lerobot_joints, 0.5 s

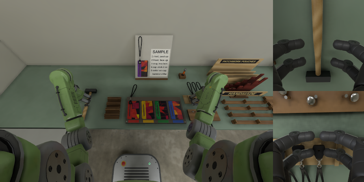R joints 30 11 34 62 127 138 7, 497 -438 831, 0 0 -100, 0 100 0, 7, tips 18 -13 128, 18 10 127, -18 17 131, -18 -16 131. L joints 23 -9 59 67 106 163 -10, 459 361 892, -1 1 -100, 4 100 1, 45, tips 18 31 131, 18 -31 131, -18 -30 130, -18 31 130. Torso joints 695. Base. Head 0 54. Camera 106 0 1531, 58 0 -81, 0 -100 0
{"right_j1.pos": 30.0, "right_j2.pos": 11.3, "right_j3.pos": 34.4, "right_j4.pos": 62.1, "right_j5.pos": 127.4, "right_j6.pos": 138.0, "right_j7.pos": 7.5, "right_grip.pos": 5, "right_thumb_x.pos": 18.4, "right_thumb_y.pos": -13.1, "right_thumb_z.pos": 128.2, "right_index_x.pos": 18.4, "right_index_y.pos": 9.6, "right_index_z.pos": 127.0, "right_middle_x.pos": -18.4, "right_middle_y.pos": 16.9, "right_middle_z.pos": 130.8, "right_ring_x.pos": -18.4, "right_ring_y.pos": -16.2, "right_ring_z.pos": 131.0, "left_j1.pos": 23.1, "left_j2.pos": -9.0, "left_j3.pos": 59.5, "left_j4.pos": 67.1, "left_j5.pos": 105.5, "left_j6.pos": 163.4, "left_j7.pos": -9.5, "left_grip.pos": 36, "left_thumb_x.pos": 18.4, "left_thumb_y.pos": 30.7, "left_thumb_z.pos": 130.6, "left_index_x.pos": 18.4, "left_index_y.pos": -30.7, "left_index_z.pos": 130.7, "left_middle_x.pos": -18.4, "left_middle_y.pos": -30.3, "left_middle_z.pos": 130.3, "left_ring_x.pos": -18.4, "left_ring_y.pos": 30.5, "left_ring_z.pos": 130.2, "t1.pos": 694.6, "forward.pos": 0.0, "left.pos": 0.0, "turn_left.pos": 0.0, "pan.pos": 0.1, "tilt.pos": 54.4}

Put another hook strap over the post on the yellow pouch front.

{"right_j1.pos": 29.2, "right_j2.pos": 12.8, "right_j3.pos": 43.4, "right_j4.pos": 57.0, "right_j5.pos": 118.7, "right_j6.pos": 149.3, "right_j7.pos": -0.4, "right_grip.pos": 5, "right_thumb_x.pos": 18.4, "right_thumb_y.pos": -14.1, "right_thumb_z.pos": 128.2, "right_index_x.pos": 18.4, "right_index_y.pos": 9.5, "right_index_z.pos": 126.5, "right_middle_x.pos": -18.4, "right_middle_y.pos": 7.8, "right_middle_z.pos": 125.9, "right_ring_x.pos": -18.4, "right_ring_y.pos": -7.2, "right_ring_z.pos": 126.0, "left_j1.pos": 23.1, "left_j2.pos": -9.0, "left_j3.pos": 59.5, "left_j4.pos": 67.1, "left_j5.pos": 105.5, "left_j6.pos": 163.4, "left_j7.pos": -9.5, "left_grip.pos": 36, "left_thumb_x.pos": 18.4, "left_thumb_y.pos": 30.7, "left_thumb_z.pos": 130.5, "left_index_x.pos": 18.4, "left_index_y.pos": -31.5, "left_index_z.pos": 130.4, "left_middle_x.pos": -18.4, "left_middle_y.pos": -31.2, "left_middle_z.pos": 130.0, "left_ring_x.pos": -18.4, "left_ring_y.pos": 31.6, "left_ring_z.pos": 130.0, "t1.pos": 694.6, "forward.pos": 0.0, "left.pos": 0.0, "turn_left.pos": 0.0, "pan.pos": 0.1, "tilt.pos": 54.4}
